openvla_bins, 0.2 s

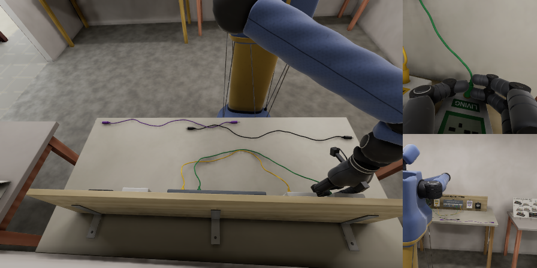R 429 199 620, 5 65 76, 99 -14 5, 3, tips 0 -13 159, 15 13 159, -15 11 161. Camera 1570, -6 -56 -83

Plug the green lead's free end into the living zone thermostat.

127 131 126 128 128 128 0 128 128 128 128 128 128 128 128 128
